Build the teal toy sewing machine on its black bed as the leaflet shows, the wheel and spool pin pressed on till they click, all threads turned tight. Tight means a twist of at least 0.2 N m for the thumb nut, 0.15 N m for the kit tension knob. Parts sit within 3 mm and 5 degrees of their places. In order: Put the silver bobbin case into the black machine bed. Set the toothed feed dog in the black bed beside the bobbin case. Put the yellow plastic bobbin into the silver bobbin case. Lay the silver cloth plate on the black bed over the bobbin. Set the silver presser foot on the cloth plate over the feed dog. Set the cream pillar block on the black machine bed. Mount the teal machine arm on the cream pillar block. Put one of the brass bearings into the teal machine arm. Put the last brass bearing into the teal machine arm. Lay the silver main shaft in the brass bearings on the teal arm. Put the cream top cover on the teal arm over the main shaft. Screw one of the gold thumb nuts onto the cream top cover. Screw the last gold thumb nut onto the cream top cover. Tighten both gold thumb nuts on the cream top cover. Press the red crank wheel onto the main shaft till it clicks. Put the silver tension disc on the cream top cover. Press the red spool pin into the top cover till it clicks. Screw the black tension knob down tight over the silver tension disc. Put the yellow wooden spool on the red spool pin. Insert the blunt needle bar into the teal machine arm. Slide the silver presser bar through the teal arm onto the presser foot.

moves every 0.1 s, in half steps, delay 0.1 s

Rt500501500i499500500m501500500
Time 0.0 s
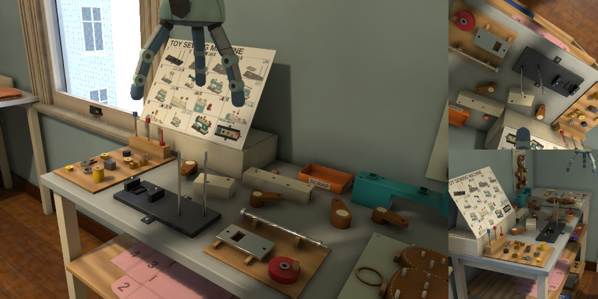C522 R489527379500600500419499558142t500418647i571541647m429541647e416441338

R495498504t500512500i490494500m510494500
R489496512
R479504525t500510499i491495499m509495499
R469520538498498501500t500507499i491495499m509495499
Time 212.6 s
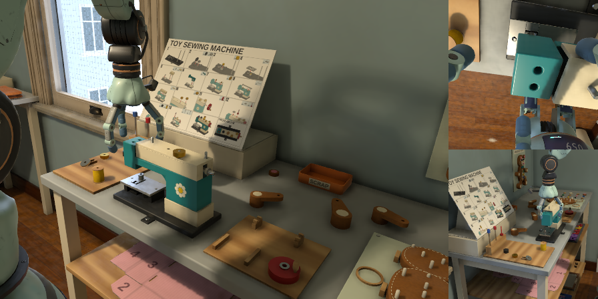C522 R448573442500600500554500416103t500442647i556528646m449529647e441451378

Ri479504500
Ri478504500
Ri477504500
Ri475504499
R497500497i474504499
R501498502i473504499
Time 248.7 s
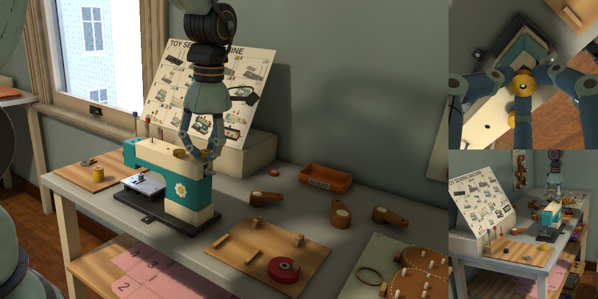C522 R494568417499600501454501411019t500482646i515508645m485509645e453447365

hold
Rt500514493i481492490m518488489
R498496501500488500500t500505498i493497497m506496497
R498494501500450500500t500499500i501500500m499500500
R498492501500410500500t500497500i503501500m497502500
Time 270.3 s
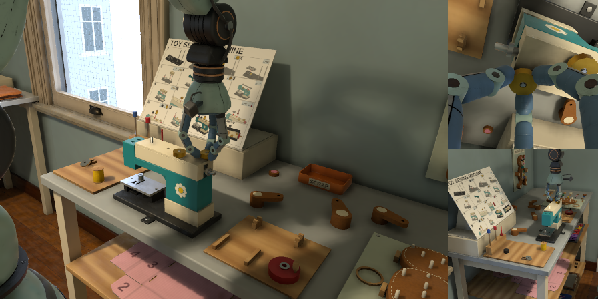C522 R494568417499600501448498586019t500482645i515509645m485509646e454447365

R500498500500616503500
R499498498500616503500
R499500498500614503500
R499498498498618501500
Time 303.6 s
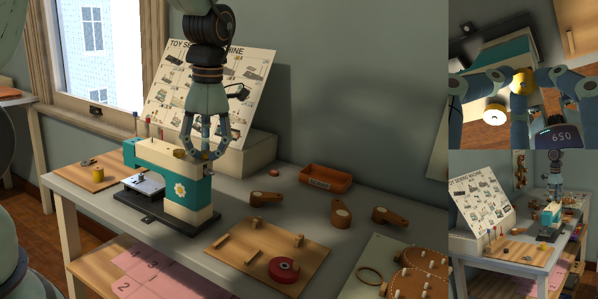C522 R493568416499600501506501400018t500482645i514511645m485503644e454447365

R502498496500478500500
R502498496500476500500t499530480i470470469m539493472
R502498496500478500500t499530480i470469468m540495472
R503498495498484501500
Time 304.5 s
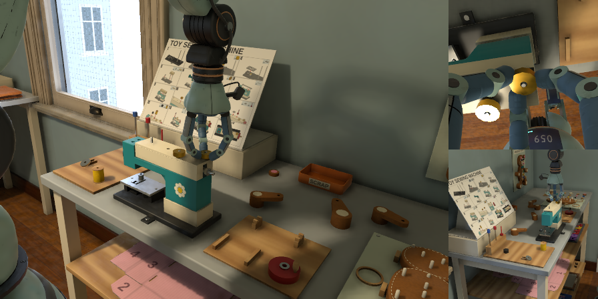C522 R493568416499600500523500403018t500483645i513512645m485502644e454448365

R505498496500478500500t499529481i474465469m540500474
R505498496500474500500t499530481m540501474
R505498496500476500500t499529481i475464469m540502474
R505498496500482500500t499529481i476463469m541503475
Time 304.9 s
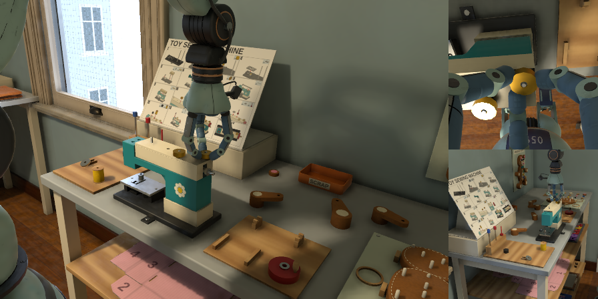C522 R493568417500600500535500406018t500483645i512513645m484501644e454448365

Rt498529481i476462469m541505475
Rt498529481
Rt498529481i477461469m541506475
R505498496500494500500t498529481i477461468m541507475
R505498496500486500500t498529481
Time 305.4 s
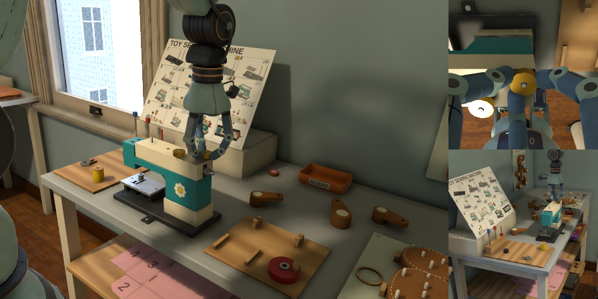C522 R493568417499600500540501408018t500483645i512513645m484501644e454448365

R505498496500478500500t498529481
R505498496500474500500t498529481m542507475
R505498496500474500500t498529481
R503498495499480498500t498529481
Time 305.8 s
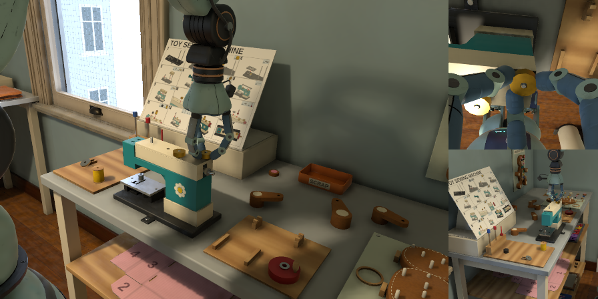C522 R493568417499600501552501415019t500483645i510514644m483499644e454448365

Rt498529481m542508475
Rt498529481i479459469m539510476
R508498501500498500500t498528482i478459470m536511479
R510498502500498500500t498527483i479460471
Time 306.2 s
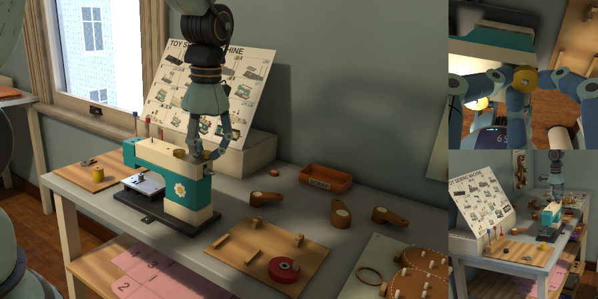C522 R493568416499600500555500417017t500483645i513514645m487497643e453447365

R510498502500488500500t498527483m535512480
R510498502500480500500t498527483
R511498501500476500500t498527483
R510498502500476500500t498527483i480460472m535512481
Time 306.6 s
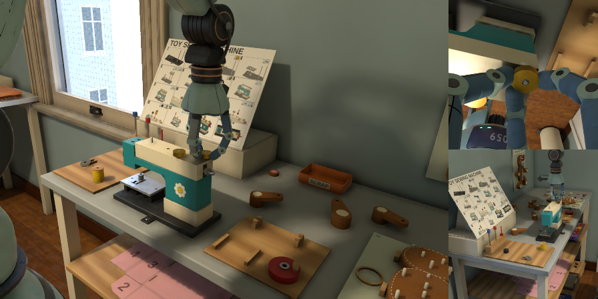C522 R493568416499600500564500424017t500483645i512515645m487496643e454448365

R510498502502484499500t498526483
Rt498526484m534513482
Rt498526484i481460473
R511498504500498500500t498526484m533514482
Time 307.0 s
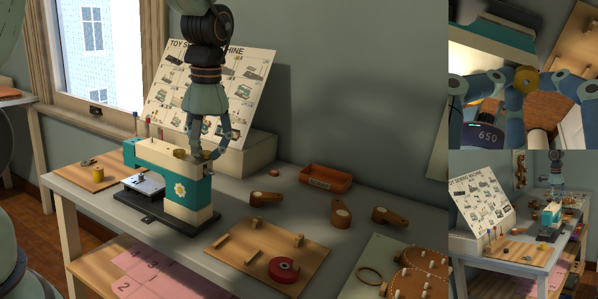C522 R493569416500600500569500428016t500484644i511516645m488496642e453447365

Rt498525484
R510498502500500500500t498520489i479469478m527505486
R511496504500510500500t499507497i493488496m508500497
R509494505500520500500t500499500i501500500m499500500
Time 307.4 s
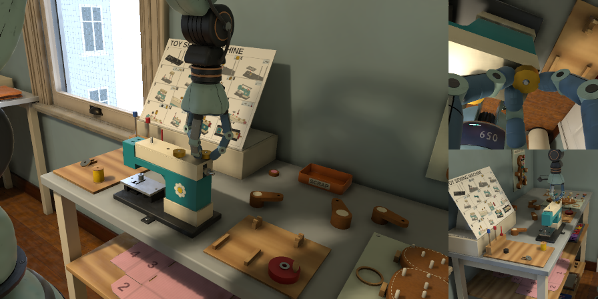C522 R493568416499600499566500425018t500483645i511516645m487495643e454448365

R507494505502522499500t500497500i503502500m498502500
R504494505502518499500t500497499i505503500m498504499
R503496503500516500500t500494500i508501501m493511501
R501498502500520500500t500493501i508497501m492513502
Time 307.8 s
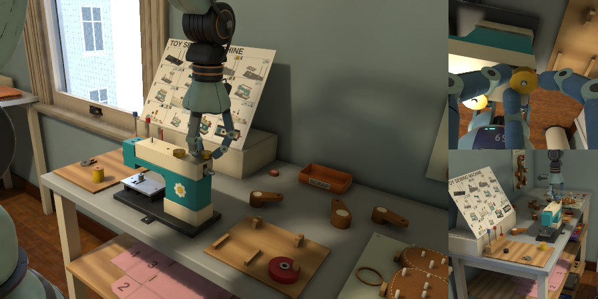C522 R493568417499600500553500415030t500476645i517518645m479502644e453447365

R501500502500544500500t500497501i506496501m491514502
R500500500500570500500i503497501m498510502
R500500500500582500500m502505501
R500500500500586500500t500500501i501499501m503501501
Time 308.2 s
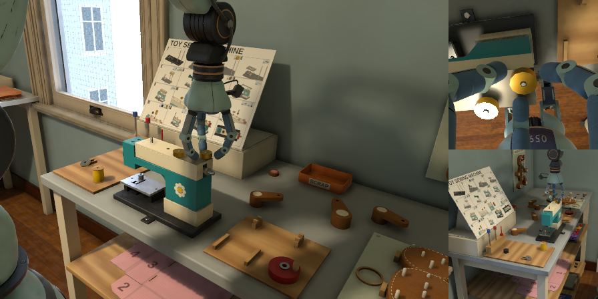C522 R494568417499600500512500401037t500474646i522514646m476513646e453447365

R500500500500584500500i501499500
R500500500500578500500
R500498500500550500500
hold
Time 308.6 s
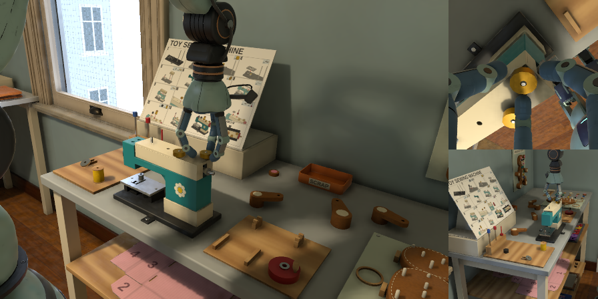C522 R493567417499600500460500408036t500474647i522513647m477513647e453447365

R500500500
hold
R500500500500500500500t500506500i496497500m505498500
R500502500
R500504500t500506500i496497500m505497500
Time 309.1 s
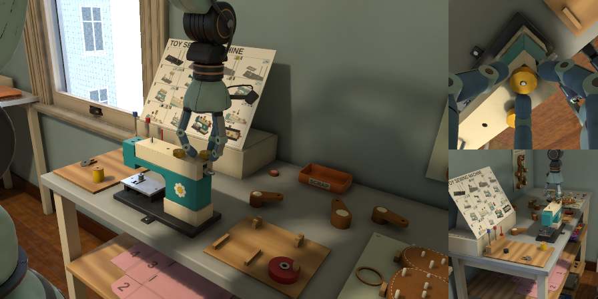C522 R494568417499600500459500409029t500479647i520511647m480512647e453447365

Rt500504500i496498500m504497500
R500502500t500504498i495498498m505497498
R497502497t500514492i483490490m517490490
R498502494t500518490i478487486m522488486
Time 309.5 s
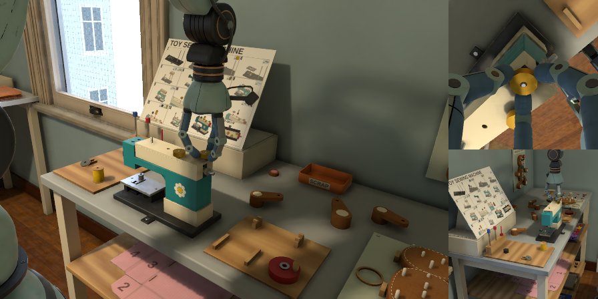C522 R493568417499600500459500409021t500481646i517509646m484509646e454448365

R498500494500494500500t500519491
R496500493500488500500t500525485i472484480m527485480
R496500493500480500500t500529482i468482475m532482475
R496500493500476500500t500531480i468482474m533483473
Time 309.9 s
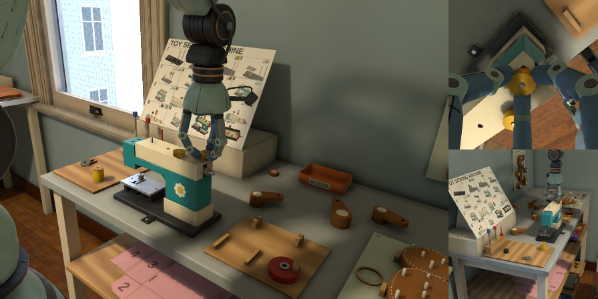C522 R494568416500600501467501406019t500481646i515508645m484507645e453447365

R496500493498474501500i469482475m533484474
R496500493498472501500t500530481i470482476
R496500493498472501500t500529482
R496498493497474500500
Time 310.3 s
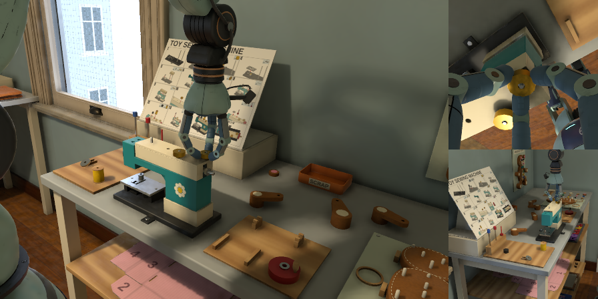C522 R494568416499600501488501401019t500481646i514507645m484506645e454447365

R496500493497484500500i471483477
R496500493
hold
Rm534486475
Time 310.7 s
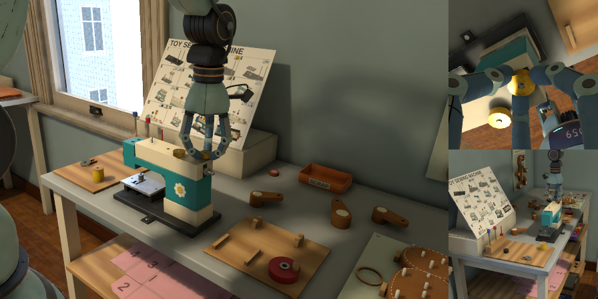C522 R494568416500600500492500400019t500481646i514507644m484506645e454447365

R496500493500496500500
R496500493500486500500
R498500491498478501500
R499500493498472501500
R498500491498472501500i472484478
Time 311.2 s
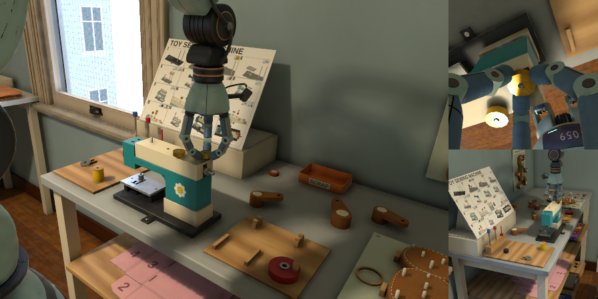C522 R494568416499600501506501400019t500481646i515506644m484507645e454447365

R498500491500482500500
hold
hold
R499500493497488500500
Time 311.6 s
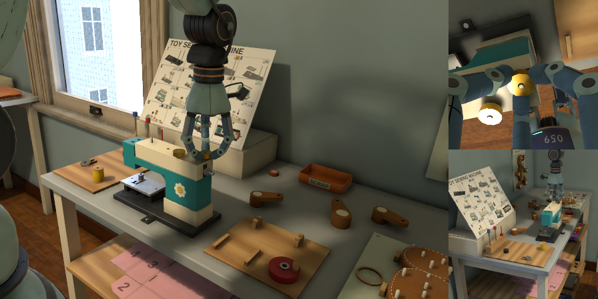C522 R494568416500600501513501401019t500481646i515506644m484507645e454447365

R499500493497476500500
R501500492498472501500
R501500492498472501500i472485479
R498500491498480501500t499529482i474485480
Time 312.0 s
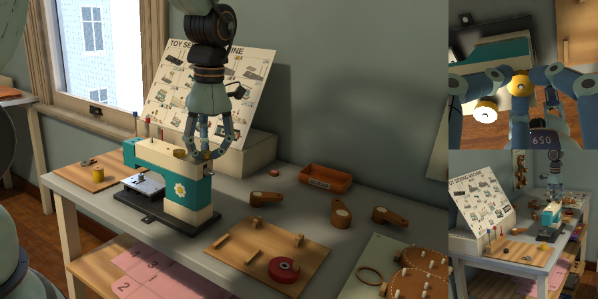C522 R494568417499600501528501404019t500481646i513507644m482505645e454448365

hold
Rt499529482i477484482m537488475
hold
R495500491497494500500
R495500491498484501500
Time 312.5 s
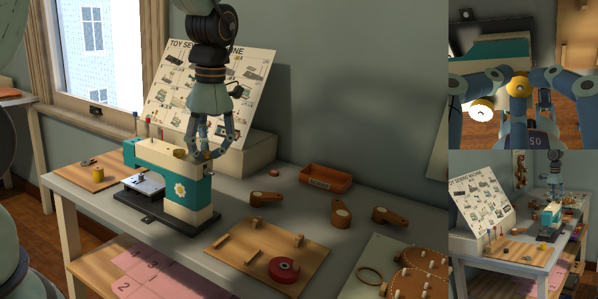C522 R495568417500600501533501405019t500481646i512507644m481505645e454448365

R497500490498474501500t499529482i478483482m538489475
R497500490498470501500t499529482m538490474
R498502491498470501500t499529482m539490474
R498502491500480500500t499529482
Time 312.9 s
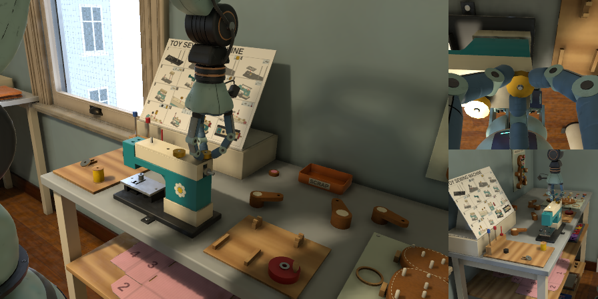C522 R494568417499600501547501412019t500482646i512507644m481504645e454448365

Rt498529482m538491475
R498502488497496500500t498529482i478482482
Rt498529482m538491475
Rt498529482m539491474
